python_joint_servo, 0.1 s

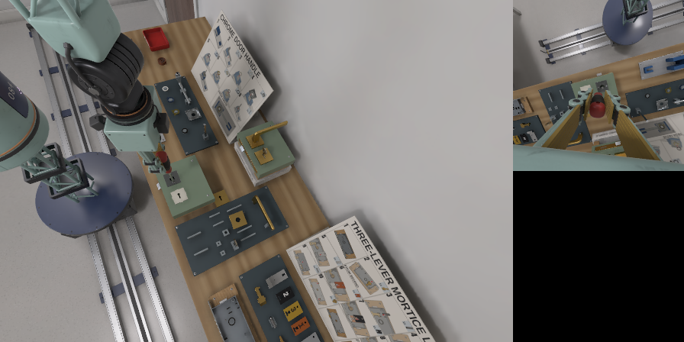R joints 44 40 130 -7 8 -13, 448 -408 228, 1 -3 -100, 41 91 -2, 30. Torso joints 337. Base. Camera 471 -761 891, 30 29 -91, 87 -46 14
arm.servo_j([0.764, 0.705, 2.273, -0.114, 0.142, -0.229])
arm.gripper.move(0.030)
torso.move(0.337)
base.move(0.000, 0.000, 0.000)

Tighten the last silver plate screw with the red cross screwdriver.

arm.servo_j([0.770, 0.708, 2.271, 0.015, 0.144, 0.123])
arm.gripper.move(0.000)
